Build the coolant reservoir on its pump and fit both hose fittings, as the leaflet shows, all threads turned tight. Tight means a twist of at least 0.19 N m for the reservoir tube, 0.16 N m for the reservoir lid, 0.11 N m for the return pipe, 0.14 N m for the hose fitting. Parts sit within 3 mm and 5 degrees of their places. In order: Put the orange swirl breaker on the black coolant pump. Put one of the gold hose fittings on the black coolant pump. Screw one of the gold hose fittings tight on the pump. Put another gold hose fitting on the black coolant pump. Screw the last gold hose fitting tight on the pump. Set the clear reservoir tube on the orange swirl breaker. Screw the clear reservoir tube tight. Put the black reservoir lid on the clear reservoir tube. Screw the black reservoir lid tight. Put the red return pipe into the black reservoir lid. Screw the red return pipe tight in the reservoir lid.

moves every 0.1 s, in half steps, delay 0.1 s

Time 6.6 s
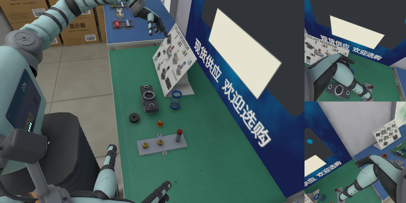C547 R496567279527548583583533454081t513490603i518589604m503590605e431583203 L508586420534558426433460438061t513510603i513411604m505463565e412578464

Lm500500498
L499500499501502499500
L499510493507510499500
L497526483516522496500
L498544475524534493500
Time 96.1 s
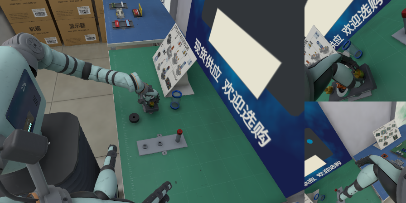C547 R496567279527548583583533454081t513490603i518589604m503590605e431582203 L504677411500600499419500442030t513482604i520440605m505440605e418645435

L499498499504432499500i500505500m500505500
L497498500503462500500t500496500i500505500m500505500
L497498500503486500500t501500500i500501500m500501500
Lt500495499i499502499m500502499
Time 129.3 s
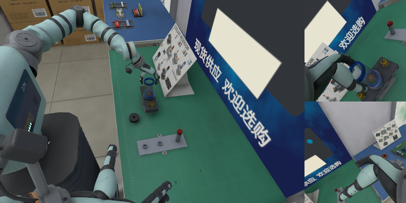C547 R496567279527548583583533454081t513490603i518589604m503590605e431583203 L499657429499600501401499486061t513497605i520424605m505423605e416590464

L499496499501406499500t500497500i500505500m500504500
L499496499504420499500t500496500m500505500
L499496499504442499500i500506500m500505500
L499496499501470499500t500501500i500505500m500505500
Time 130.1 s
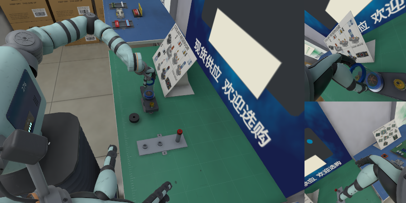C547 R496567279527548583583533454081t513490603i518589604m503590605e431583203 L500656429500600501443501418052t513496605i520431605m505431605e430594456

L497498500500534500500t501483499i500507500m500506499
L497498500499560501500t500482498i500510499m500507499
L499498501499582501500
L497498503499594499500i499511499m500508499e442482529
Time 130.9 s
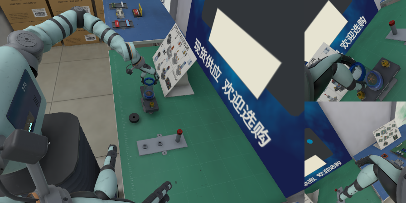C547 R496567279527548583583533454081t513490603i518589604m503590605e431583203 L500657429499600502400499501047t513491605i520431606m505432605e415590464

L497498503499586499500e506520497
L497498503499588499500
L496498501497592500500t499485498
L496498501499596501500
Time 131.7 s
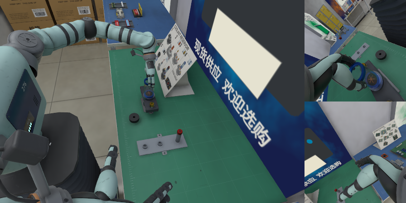C547 R496567278527548583583533454081t513490603i518589604m503590605e431583203 L500657429501600499484501599047t513490605i520430606m505431606e427601457

L496496504501520501500t500501500m500499500
L496496504501472501500t500502500i500499500m500499500
L494498503501436501500t500502500i500498500m500498500
L496498501500414500500t500505500i500496500m500496500e436482543
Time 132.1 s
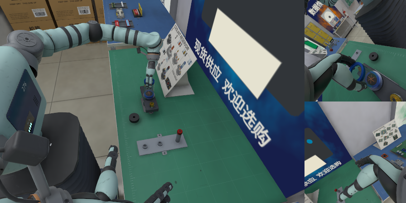C547 R496567278527548583583533454081t513490603i518589604m503590605e431583203 L500657429500600499501501600051t513492605i520428606m505429606e431602455

L499498501501406499500t500505500i500494500m500495500
L499498501500402500500i500496500m500496499
L497496500499402499500i500499500
L496496499500406497500m501500500
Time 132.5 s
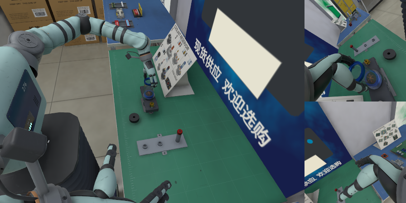C547 R496567279527548583583533454081t513490603i518589604m503590605e431583203 L500657429499600501437499578061t513497605i520423606m505424606e418596463

L496496496500410497500
L497496494499412499500
L499496496499410499500
L500498500500406497500
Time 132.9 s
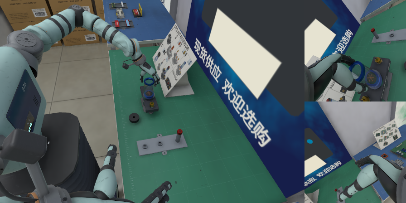C547 R496567279527548583583533454081t513490603i518589604m503590605e431583203 L499657429499600501402499520062t513497605i520423606m506424606e414589464

L500496500501404496500
L500494497501402499500
L500496497501410499500t500496500i500504500m500505500
L499498499503424500500t500491500i500509500
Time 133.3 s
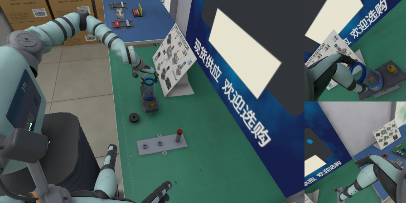C547 R496567279527548583583533454081t513490603i518589604m503590605e431583203 L500657429500600500413500450061t513498605i520423606m506424606e421593461

L497496500503448500500t500496500i500509500m500505500
L499496499503476500500t500502500i500503500m500505500
Lt501500500i500498500m500501500
Lt502493500i499501500m500503499
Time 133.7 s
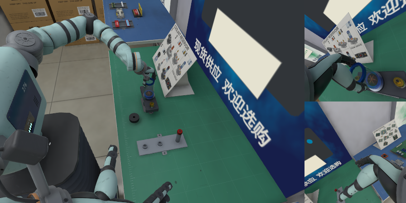C547 R496567278527548583583533454081t513490603i518589604m503590605e431583203 L500657429500600501439501420052t511495605i520431606m506429606e429595457

Lt502485499i499505499m499505498
Lt502482498i499507499m499507498
hold
L499496501500514500500t502482498i500508499m500508499
L499496501499540499500
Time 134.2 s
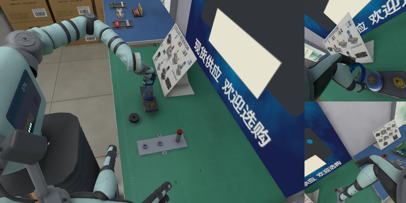C547 R496567278527548583583533454081t513490603i518589604m503590605e431583203 L500657429500600501440501420048t512492604i520432605m505432605e430595457

L499498501499564499500e453492526
L499498501499584501500
L497498500499594501500
L497498500499598499500
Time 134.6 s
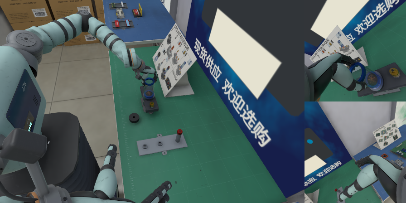C547 R496567279527548583583533454081t513490603i518589604m503590605e431583203 L500657429499600501411500454048t513492604i520432605m505432605e421593462

L496498499497596500500
L494498500497592500500t499483498i499509499
L496498501499588499500
L497496503499586499500
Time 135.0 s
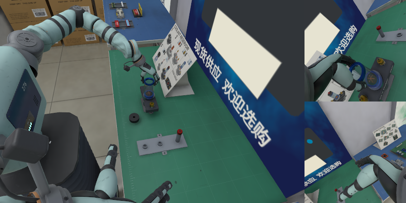C547 R496567279527548583583533454081t513490603i518589604m503590605e431583203 L500657429499600501403499524047t513491604i520430605m505431605e414590465

L497496503497588500500
L496496501497594500500
L496496501497596500500
L499496501499596499500t500486498i499511499m500511498
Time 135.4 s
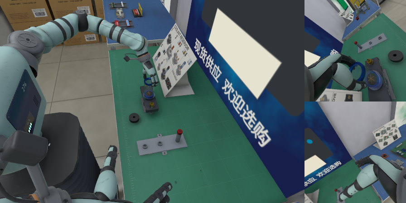C547 R496567278527548583583533454081t513490603i518589604m503590605e431583203 L500657429500600501439500580047t512490605i520430605m505431605e418595463

L496496501500592500500t500490499i499508500m500508499e573518457
L496496501500578500500t500497500i500502500m500502500
L497496503500554500500t500501500i500499500m500499500
L497496503501506501500t500501500i500499500m500499500
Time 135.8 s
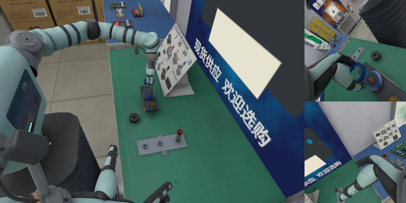C547 R496567278527548583583533454081t513490603i518589604m503590605e431583203 L500657429501600499502501600048t511491604i520429605m505430606e431601455

L496496501501460501500t500502500i500498500m500498500
L494496503500426500500t500503500i500498500m500498500
L497498503500408500500t501506500i500495500m500495500e430476543
L499498501501402499500i500495500
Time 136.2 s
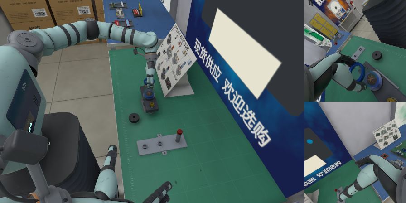C547 R496567279527548583583533454081t513490603i518589604m503590605e431583203 L500657429500600500481500598053t511493605i520427605m505427606e427600458

L499498499501402499500i500497500
L499498499499406499500i500501500m501500500
L497496497497410497500
L496496496499412499500i500501500
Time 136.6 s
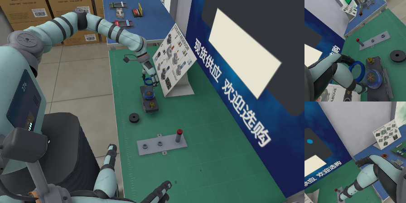C547 R496567279527548583583533454081t513490603i518589604m503590605e431583203 L500657429499600502426498567062t512497605i520422605m505423606e416591464

L496496496499414499500
L497496497500412497500
L499496499501406496500
L500496497501404496500
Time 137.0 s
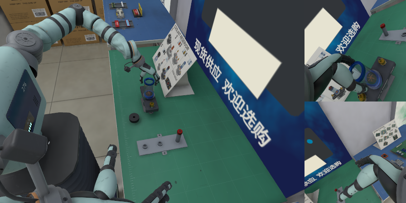C547 R496567279527548583583533454081t513490603i518589604m503590605e431583203 L499657429499600501400499499061t512498604i520424605m506424606e416588464

L500496497501404499500i500501500
L500496497501410499500t501495500i500505500m500505500
L499496499503424500500e560502467
L499498499503450500500i500505500m499505500
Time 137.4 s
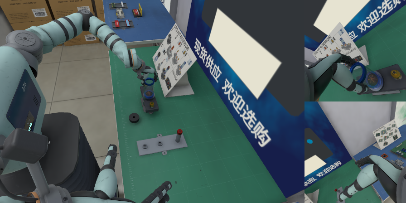C547 R496567279527548583583533454081t513490603i518589604m503590605e431583203 L500657429500600500425500434060t512497605i520425605m506425606e426592459

Lt500501500i500505500m499505500
L496496499500496500500t501497500i500501500m500501499
Lt501491500i500502500m500503499
Lt501483499i500506500m500506499
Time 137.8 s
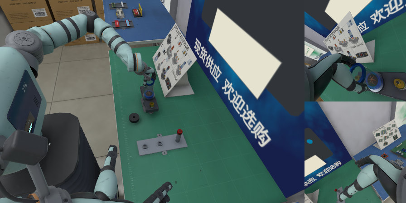C547 R496567278527548583583533454081t513490603i518589604m503590605e431583203 L500657429500600501442501419052t512495604i520431605m505431606e431592456

L499498501500516500500t501482499i499508500m500507499
L499498501500542500500t501482498i499509499m500508499
L499500501499566501500t501482498
L499500501499584501500
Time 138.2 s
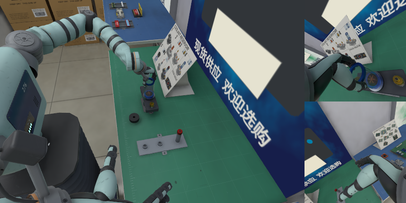C547 R496567278527548583583533454081t513490603i518589604m503590605e431583203 L500657429500600501430501428047t513492605i520432606m505432605e428592458

L496498501497592500500
L496498501497594500500e454478519
L497500500499592499500
L494500500499588499500
